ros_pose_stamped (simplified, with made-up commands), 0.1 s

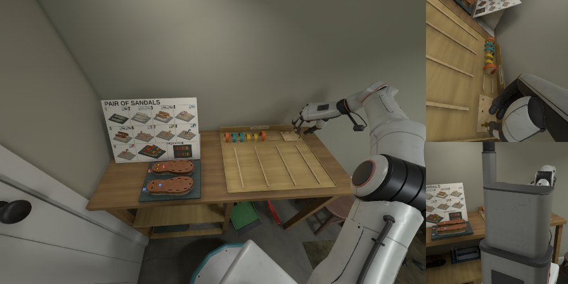R 745 248 880, 25 8 -97, -30 95 0, 13, tips 21 49 176, 34 83 178, 9 84 178, -14 57 94, -31 56 84. Base. Head 43 46. Camera 2 212 1389, 51 47 -72, 68 -73 0
pose: {position: {x: 0.7454, y: 0.2481, z: 0.8802}, orientation: {x: -0.152, y: 0.980, z: 0.019, w: 0.130}}
gripper: {position: 0.0132}
thumb: {thumb_x: 0.0211, thumb_y: 0.0492, thumb_z: 0.1764}
index: {index_x: 0.0338, index_y: 0.0834, index_z: 0.1781}
middle: {middle_x: 0.0089, middle_y: 0.0840, middle_z: 0.1780}
ring: {ring_x: -0.0138, ring_y: 0.0573, ring_z: 0.0936}
little: {little_x: -0.0306, little_y: 0.0557, little_z: 0.0843}
base: {forward: 0.0000, left: 0.0000, turn_left: 0.000}
head: {pan: 0.750, tilt: 0.804}

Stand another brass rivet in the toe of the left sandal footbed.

pose: {position: {x: 0.7557, y: 0.2421, z: 0.8680}, orientation: {x: -0.152, y: 0.979, z: 0.016, w: 0.135}}
gripper: {position: 0.0135}
thumb: {thumb_x: 0.0207, thumb_y: 0.0486, thumb_z: 0.1766}
index: {index_x: 0.0340, index_y: 0.0840, index_z: 0.1782}
ring: {ring_x: -0.0138, ring_y: 0.0573, ring_z: 0.0932}
little: {little_x: -0.0304, little_y: 0.0562, little_z: 0.0841}
